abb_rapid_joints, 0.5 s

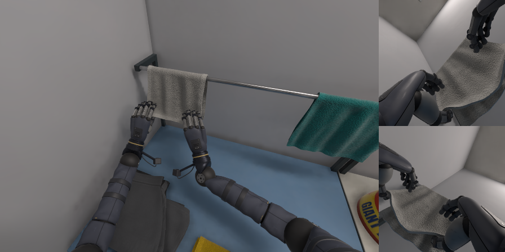R joints 31 15 -60 81 -110 -52 113, 633 1 1043, 100 8 3, -5 27 96, 51, tips 15 15 124, 21 81 125, 4 82 125, -13 78 122, -28 80 110. L joints 19 7 -8 76 -10 37 12, 683 152 1050, 97 -23 4, 8 16 -98, 52, tips 15 -14 124, 21 -81 125, 4 -81 125, -12 -79 122, -27 -80 109. Torso joints 745. Base. Head 0 42. Camera 134 0 1463, 74 0 -67, 0 -100 0
T_ROB_R: MoveAbsJ [31.5,14.9,-60.0,81.2,-109.9,-52.2,112.7], vmax, fine, tool0;
T_ROB_R: g_MoveTo 51.4;
T_ROB_R: Set_thumb [15.0,14.9,124.2];
T_ROB_R: Set_index [21.2,80.9,125.5];
T_ROB_R: Set_middle [3.9,81.6,125.0];
T_ROB_R: Set_ring [-12.7,78.3,121.8];
T_ROB_R: Set_little [-27.6,80.1,109.7];
T_ROB_L: MoveAbsJ [19.1,6.6,-8.4,75.7,-10.4,37.2,12.1], vmax, fine, tool0;
T_ROB_L: g_MoveTo 51.7;
T_ROB_L: Set_thumb [15.2,-14.3,124.3];
T_ROB_L: Set_index [21.1,-80.5,125.3];
T_ROB_L: Set_middle [3.8,-81.5,125.2];
T_ROB_L: Set_ring [-12.5,-78.8,122.0];
T_ROB_L: Set_little [-27.4,-80.1,109.4];
Set_torso [744.7];
Set_base [0.0,0.0,0.0];
Set_head [0.0,42.1];

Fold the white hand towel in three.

T_ROB_R: MoveAbsJ [31.7,15.2,-59.8,81.2,-109.7,-51.9,113.0], vmax, fine, tool0;
T_ROB_R: g_MoveTo 37.4;
T_ROB_R: Set_thumb [15.3,21.2,124.1];
T_ROB_R: Set_index [21.1,71.8,125.5];
T_ROB_R: Set_middle [3.9,73.6,125.1];
T_ROB_R: Set_ring [-12.7,72.6,121.8];
T_ROB_R: Set_little [-27.6,75.8,109.6];
T_ROB_L: MoveAbsJ [19.5,6.7,-8.4,75.4,-10.4,37.1,12.2], vmax, fine, tool0;
T_ROB_L: g_MoveTo 37.9;
T_ROB_L: Set_thumb [15.3,-21.1,124.9];
T_ROB_L: Set_index [21.1,-72.3,125.3];
T_ROB_L: Set_middle [3.8,-73.3,125.3];
T_ROB_L: Set_ring [-12.5,-72.9,122.0];
T_ROB_L: Set_little [-27.5,-74.6,109.4];
Set_base [-0.2,0.0,0.0];
